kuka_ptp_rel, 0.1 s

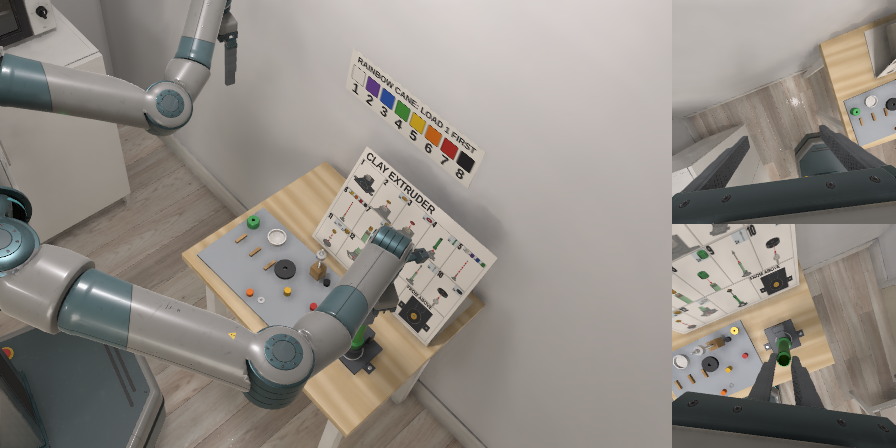R joints 78 50 -89 78 -96 81 -134, 677 -424 202, 0 0 -100, -31 -95 0, 27. L joints 66 -23 51 87 -64 -116 -50, 675 308 310, 0 0 -100, 0 -100 0, 128. Torso joints 806. Base. Camera 146 -857 1434, 39 44 -81, 85 -51 13

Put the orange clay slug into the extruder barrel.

R: PTP_REL {A1 0.44, A2 0.34, A3 0.09, A4 2.58, A5 -0.09, A6 0.68, A7 2.22}
R: GRIP(28.7)
